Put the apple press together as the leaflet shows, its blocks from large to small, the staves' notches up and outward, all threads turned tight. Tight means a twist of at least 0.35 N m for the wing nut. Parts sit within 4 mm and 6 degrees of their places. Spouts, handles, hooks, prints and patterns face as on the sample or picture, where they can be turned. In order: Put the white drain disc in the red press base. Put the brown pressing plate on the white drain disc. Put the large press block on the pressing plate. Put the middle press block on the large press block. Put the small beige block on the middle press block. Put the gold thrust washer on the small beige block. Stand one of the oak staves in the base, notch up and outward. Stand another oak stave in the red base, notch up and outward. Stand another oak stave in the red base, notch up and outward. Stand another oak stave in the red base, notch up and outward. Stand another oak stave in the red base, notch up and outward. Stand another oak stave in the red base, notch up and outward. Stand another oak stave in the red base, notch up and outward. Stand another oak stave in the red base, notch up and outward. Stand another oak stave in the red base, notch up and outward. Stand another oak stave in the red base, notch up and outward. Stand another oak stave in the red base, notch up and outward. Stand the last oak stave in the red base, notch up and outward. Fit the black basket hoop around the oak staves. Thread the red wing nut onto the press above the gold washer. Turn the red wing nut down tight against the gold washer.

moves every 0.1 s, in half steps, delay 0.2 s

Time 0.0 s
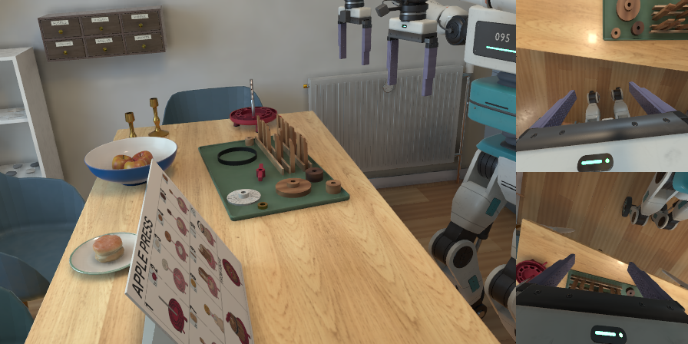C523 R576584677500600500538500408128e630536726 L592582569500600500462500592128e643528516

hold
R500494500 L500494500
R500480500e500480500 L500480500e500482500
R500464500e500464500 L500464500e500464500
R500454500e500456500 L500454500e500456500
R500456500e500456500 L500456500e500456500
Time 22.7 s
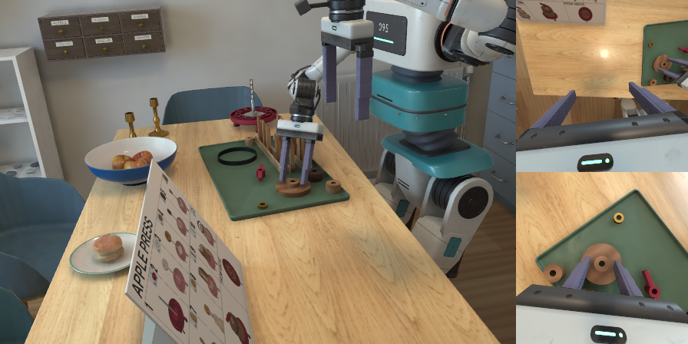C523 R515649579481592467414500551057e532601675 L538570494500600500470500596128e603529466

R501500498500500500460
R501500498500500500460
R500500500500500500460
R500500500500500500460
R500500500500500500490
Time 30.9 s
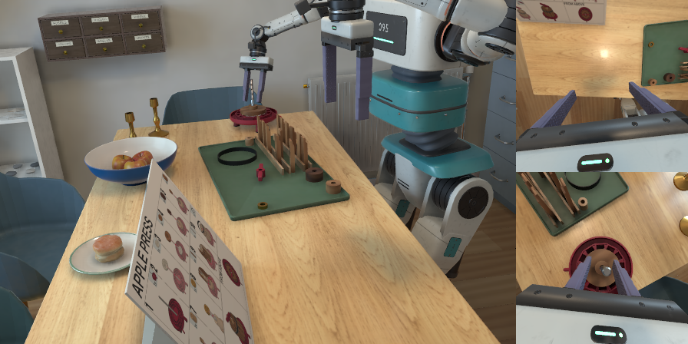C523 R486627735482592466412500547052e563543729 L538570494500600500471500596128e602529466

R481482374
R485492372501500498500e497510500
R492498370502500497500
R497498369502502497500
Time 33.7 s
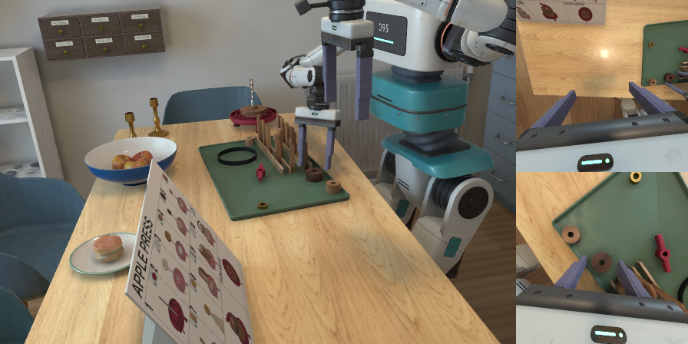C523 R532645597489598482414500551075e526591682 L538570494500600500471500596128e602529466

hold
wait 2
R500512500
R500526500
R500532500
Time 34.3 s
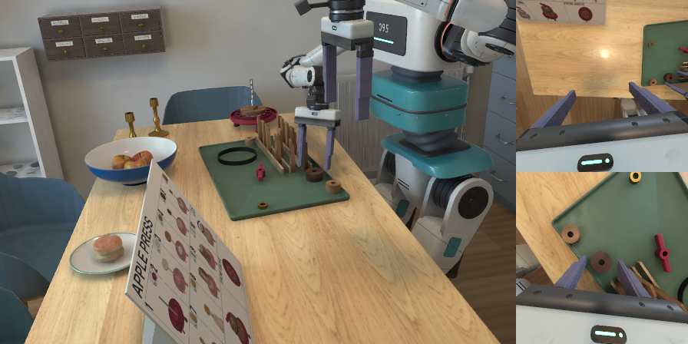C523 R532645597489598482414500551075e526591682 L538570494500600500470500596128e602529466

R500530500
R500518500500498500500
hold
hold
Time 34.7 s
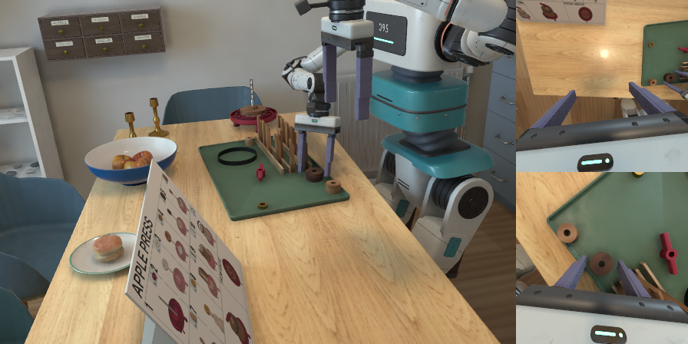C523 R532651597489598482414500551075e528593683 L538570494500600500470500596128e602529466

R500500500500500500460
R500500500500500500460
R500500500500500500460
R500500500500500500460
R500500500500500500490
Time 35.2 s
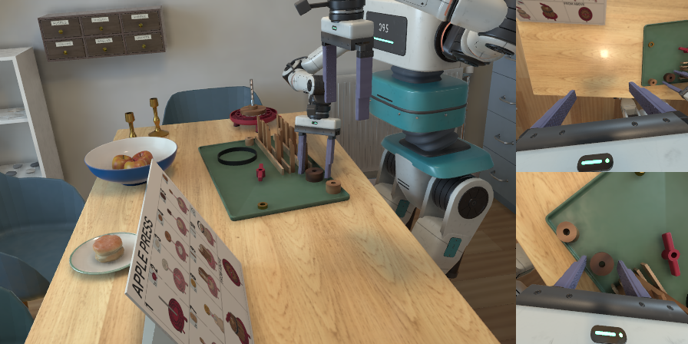C523 R532652597490598482413500550069e528593683 L538570494500600500470500596128e602529466

R500500500500500500490
R500500500500500500490
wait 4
R500484500
R500464500
R500432500
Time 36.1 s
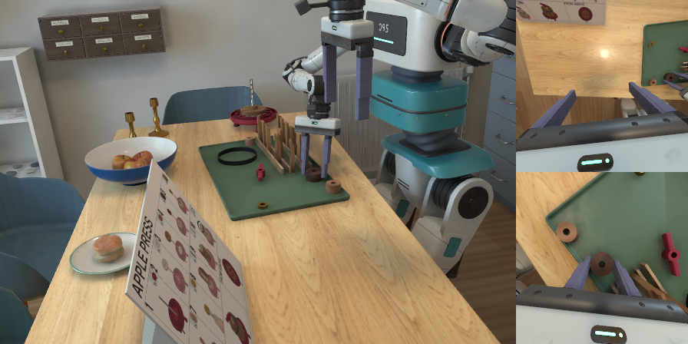C523 R532651597490598482413500550053e528593683 L538570494500600500471500596128e602529466

R498406503
R486396525
R471402551
R458424581
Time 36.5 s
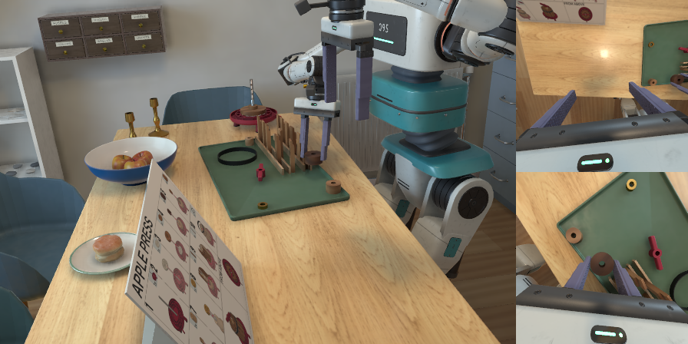C523 R532635598489598482413500550053e525589682 L538570494500600500470500596128e602529466

R449448602
R443466613
R444476616
R445480620
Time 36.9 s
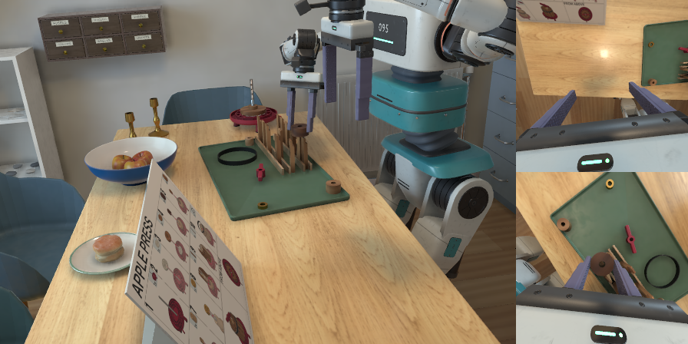C523 R524621614490598482413500550053e527576698 L538570494500600500471500596128e602529466

R448480619502498501500
R450480620
R453480623
R455478624
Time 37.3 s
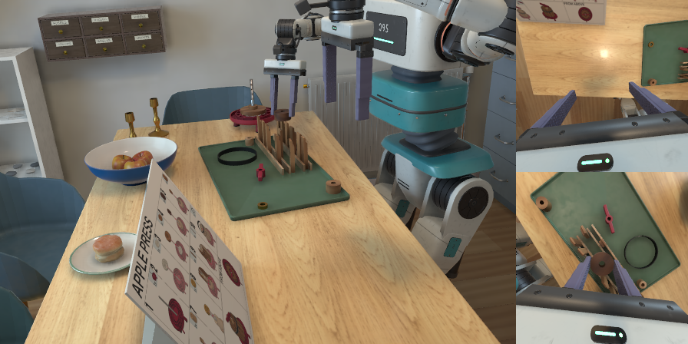C523 R512616639490598482413500549053e546559721 L538570494500600500471500596128e603529466

R457480624
R460480623503498500500
R462480625e542468507
R466480626e536478505
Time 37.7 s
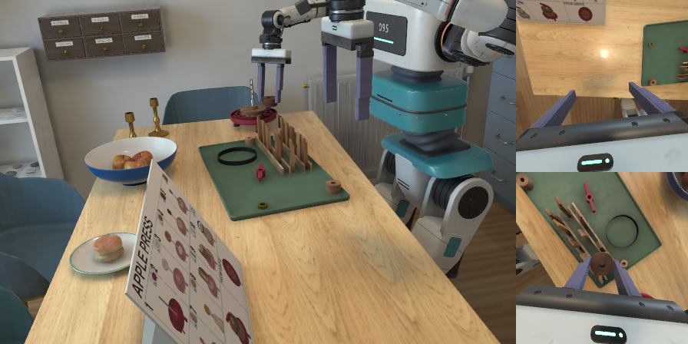C523 R501611669490598482413500549053e564542729 L538570494500600500470500596128e603529466

R468480627502498501500e528486504
R469480625
R471480626
R475482627
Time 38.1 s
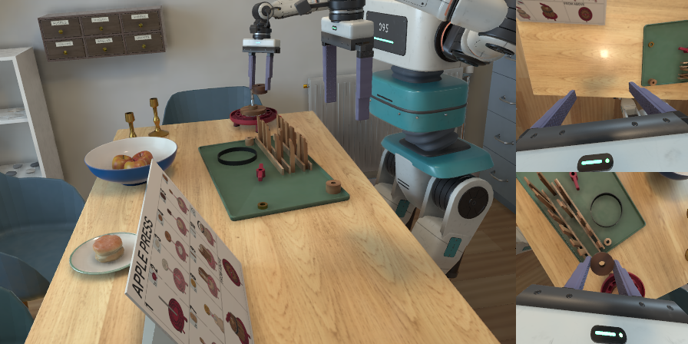C523 R494606697490598482412500548053e572537730 L538570494500600500471500596128e603529466

R478482627
R480486618503498500500
R482494605
R489504573
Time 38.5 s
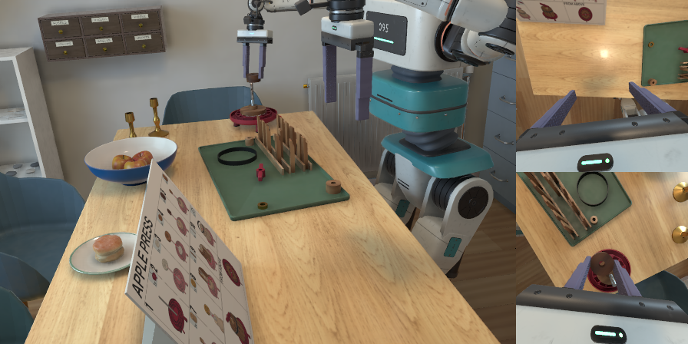C523 R489602724490598481412500548053e571537730 L538570494500600500471500596128e603529466

R494510544
R497508518
R499502504
hold
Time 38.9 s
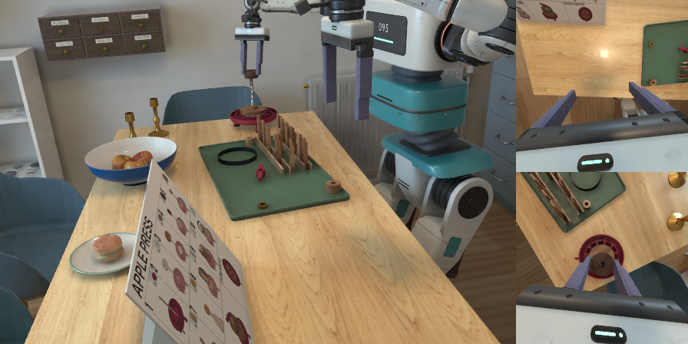C523 R487603739490598482412500547053e566541730 L538570494500600500470500596128e603529466

hold
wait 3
R499502502497498500500
R498506503
R496510502
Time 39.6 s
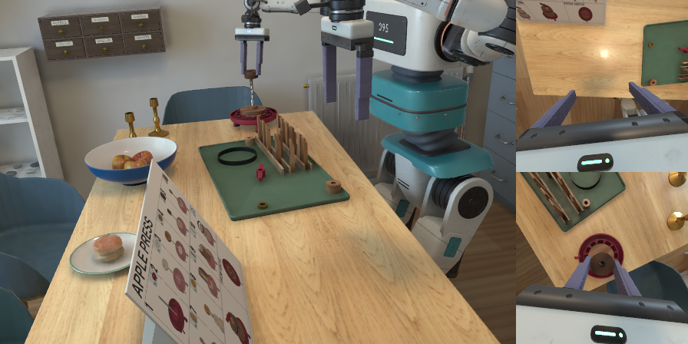C523 R487603739490598483412500547053e566541729 L538570494500600500470500596128e603529466

R497514500
R500514500
R502514501
hold
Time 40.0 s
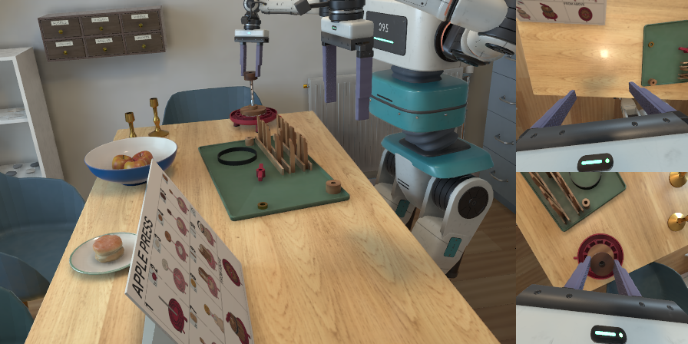C523 R486605739490598481411500546053e565542729 L538570494500600500471500596128e602529466

R500502500
hold
hold
R500510500
R500526500
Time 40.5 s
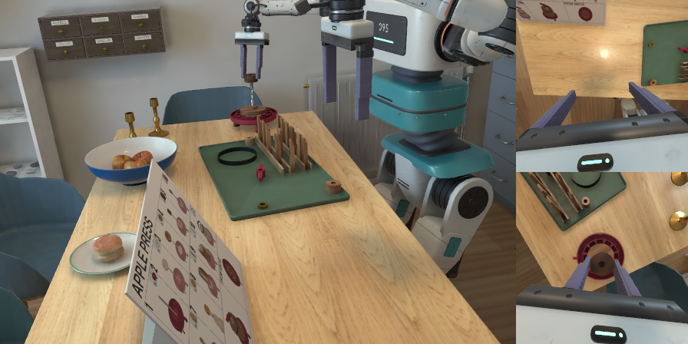C523 R487607739490598481411500546053e565542729 L538570494500600500471500596128e602529466

R500548500
R498566499
R500578500
R500576500
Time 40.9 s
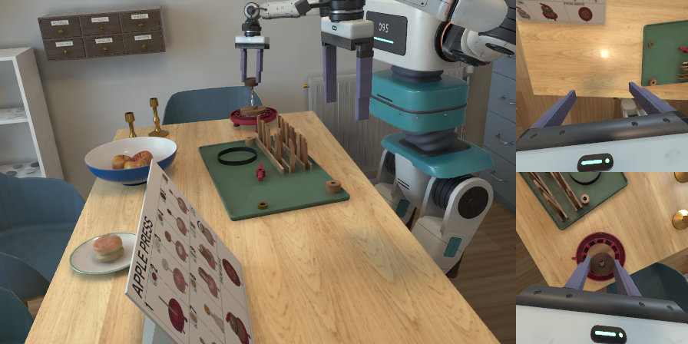C523 R487612739490598481411500546053e565542729 L538570494500600500471500596128e603529466

R500560500
R500540500
R500524500
R500512500
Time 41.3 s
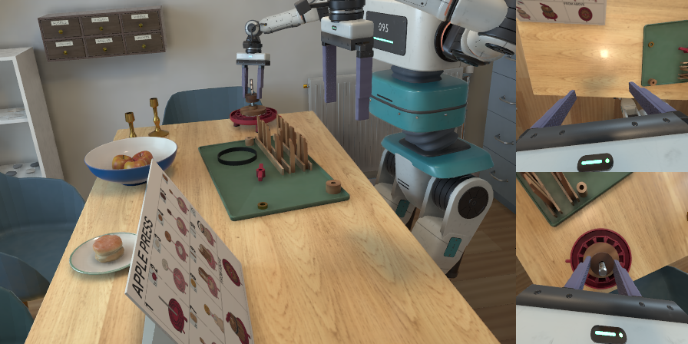C523 R486628739491598481411500546053e562545729 L538570494500600500471500596128e603529466

R500506500
R500502500500500500515
hold
hold
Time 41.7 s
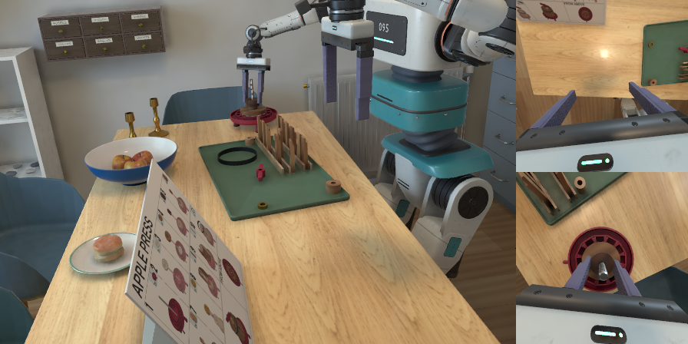C523 R486631739490598481411500546053e562546729 L538570494500600500470500596128e603529466

hold
hold
hold
hold
hold
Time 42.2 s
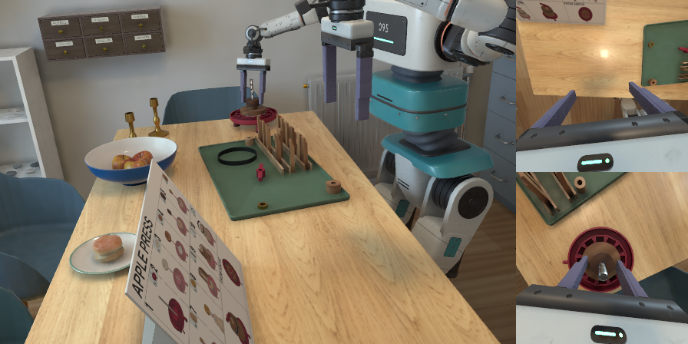C523 R486631739490598481411500546068e562546729 L538570494500600500470500596128e603529466

R500486500
R501466498
R504434495
R505414484
R519424446498498499500e538470507
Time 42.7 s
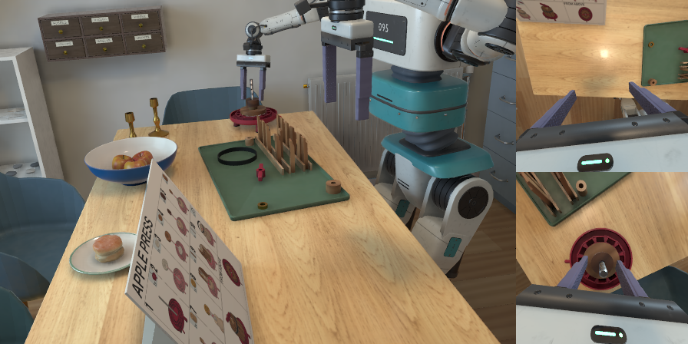C523 R487626739490598481411500546068e563545729 L538570494500600500470500596128e602529466

R532452406498496499495
R541480385500496500500
R544498377500496500500
R544510375498494499500
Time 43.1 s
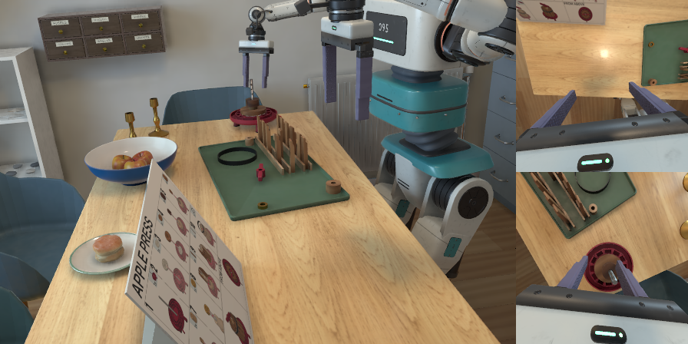C523 R491612725490598481411500545068e571538730 L538570494500600500471500596128e602529466

R544516375496494499500
R543516376496496499500e507498501
R544516375498496499500
R544516375498494499500
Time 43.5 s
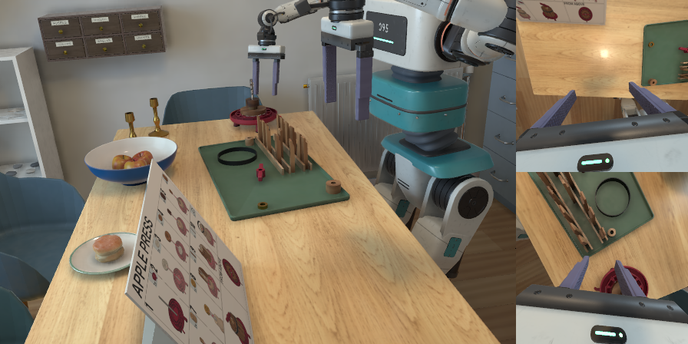C523 R501614698491598481409500542063e577531730 L538570494500600500470500596128e602529466

R544516377
R541514378497496500500
R543514376497494500500
R544516377498494499500
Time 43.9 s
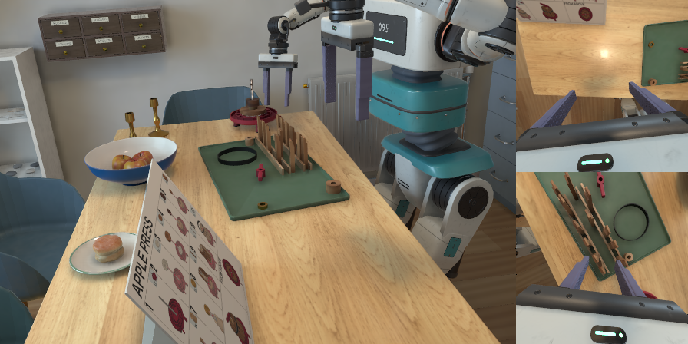C523 R509617674492598481408500539063e574534730 L538570494500600500470500596128e602529466

R543516379
R543514379498496499500
R541514378e393614432
R541514378500496500500e390610407
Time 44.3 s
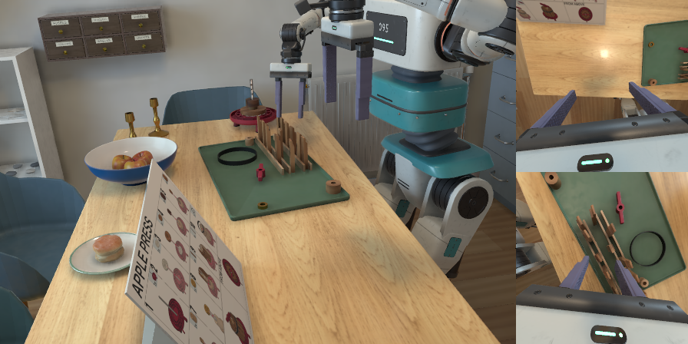C523 R518621648493598480407500536063e558549727 L538570494500600500471500596128e602529466

R543514376500496500500
R545514376498496499500
R545514376498494499500
R544514377
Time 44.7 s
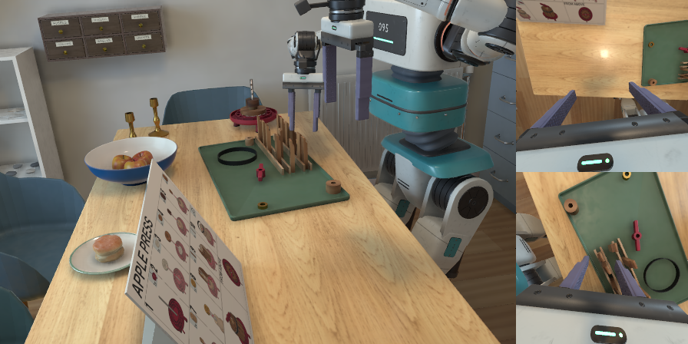C523 R528624618493598480405500533063e534573708 L538570494500600500470500596128e602529466

R543518376500496500500e450528355
R543526379500494500500e464512363
R541538385497494500500e489520380
R534558410 L500500500
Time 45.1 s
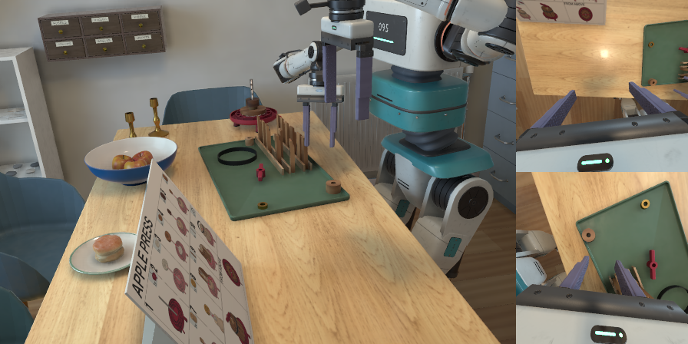C523 R537628591494598481404500529063e520586676 L538570494500600500470500596128e602529466

R524572440497498500500
R513562470498498499500
R503542490
R500522500
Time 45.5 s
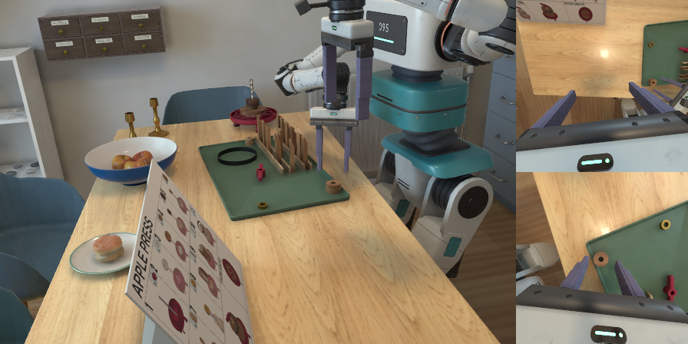C523 R543641574494598481404499527063e520591656 L538570494500600500471500596128e602529466

hold
hold
hold
hold
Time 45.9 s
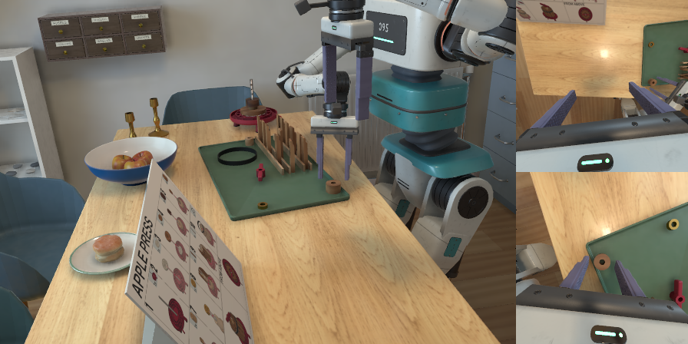C523 R544645574495598480404500527063e522593656 L538570494500600500471500596128e603529466

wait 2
R498512499
R498526499
R500532500
R500528500
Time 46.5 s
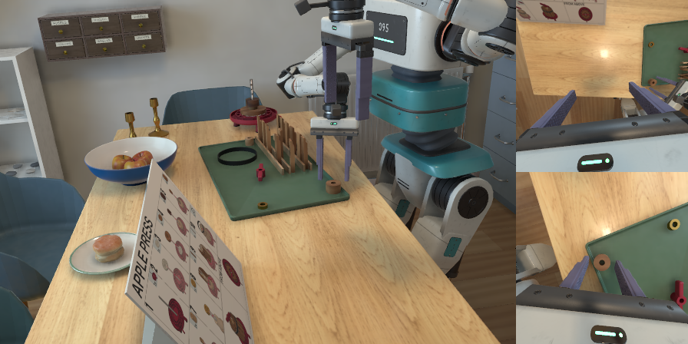C523 R543646574495598480404500527063e522594657 L538570494500600500470500596128e603529466

R498518499
hold
R500500500
R502500501500500500460
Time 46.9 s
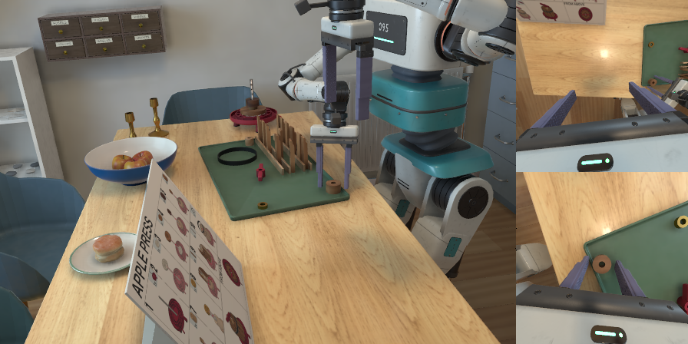C523 R543651574495598480404500527063e524595658 L538570494500600500470500596128e603529466

R500500500500500500460
R500500500500500500460
R500498500500500500460
R500498500500500500490
R500500500500500500490
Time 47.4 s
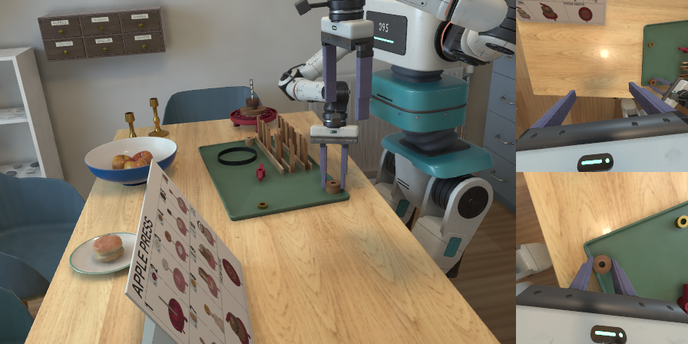C523 R543652574495598480404500527042e524596658 L538570494500600500470500596128e603529466

R500500500500500500490
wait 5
R500486500
R500468500
R500438500
R497414508
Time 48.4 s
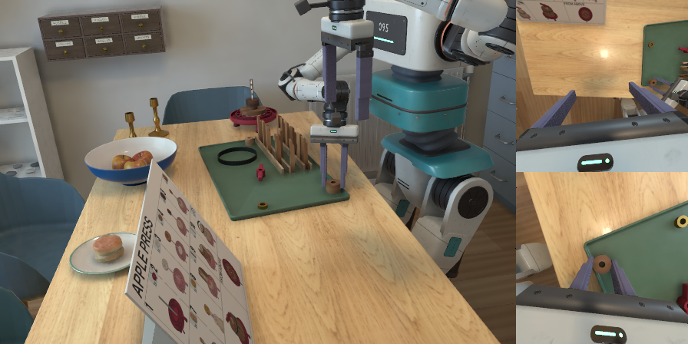C523 R543650574495598480404500527041e523595658 L538570494500600500471500596128e603529466

R485410539
R474420573500500500500
R466440600
R462458612
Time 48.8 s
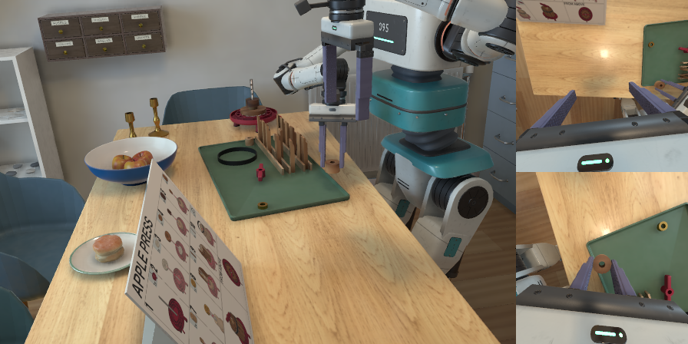C523 R543636575495598480404500527041e519589658 L538570493500600500470500596128e603529466

R460472618
R458478619
R458482619503502500500
R458482619
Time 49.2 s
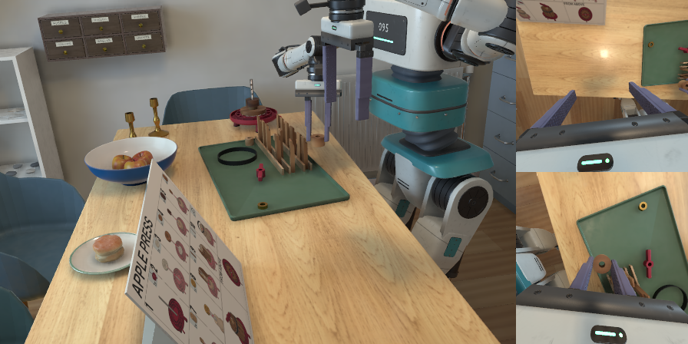C523 R535624597494598479404500527041e521580684 L538570494500600500471500596128e603529466

R458480619
R460480618
R458480619
R458480619500502500500
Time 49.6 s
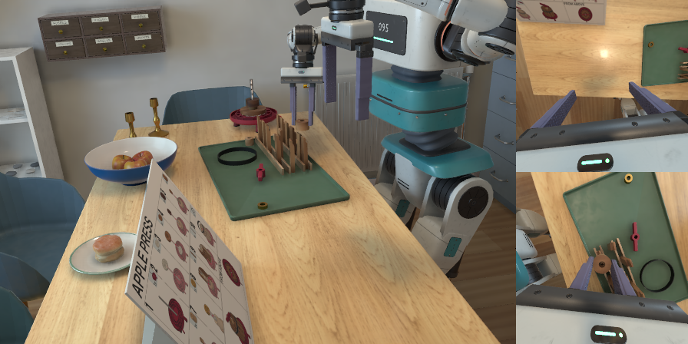C523 R525619626494598480404500527041e537566713 L538570494500600500471500596128e603529466

R457480618
R458480619
R458480619e573446513
R458480619
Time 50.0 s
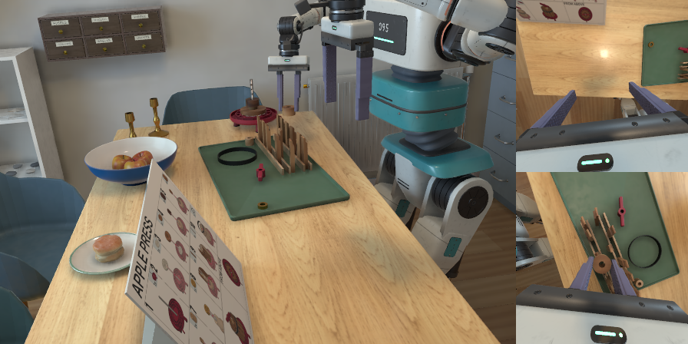C523 R516614652494598479404501528041e561545729 L538570494500600500470500596128e603529466

R458480619
R458480619504502501500
R458480619
R458480619
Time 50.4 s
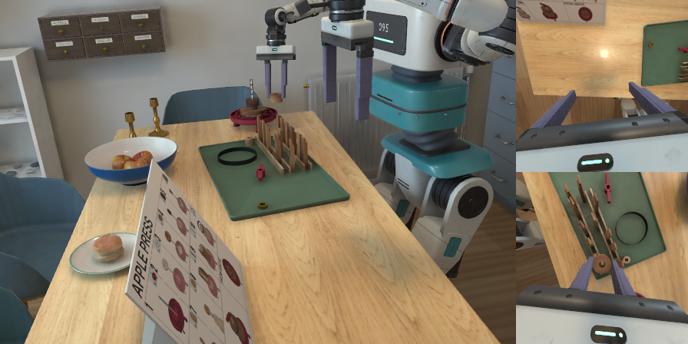C523 R507610678494598479404501529041e575535731 L538570494500600500470500596128e603529466

R460480618
R460480618
R458482617
R458484617
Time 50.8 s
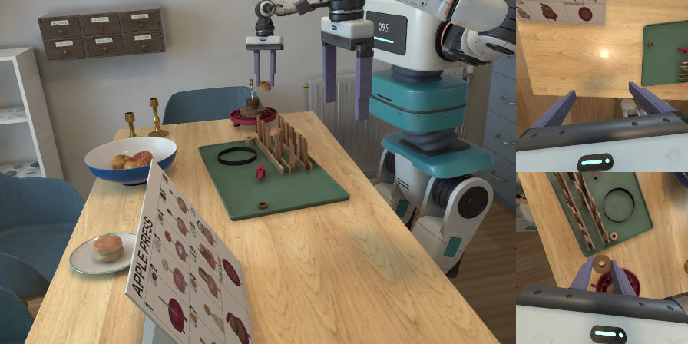C523 R499605704494598480404500530041e576534731 L538570494500600500471500596128e603529466

R460488608502502501500
R465494594
R477504566
R486510537
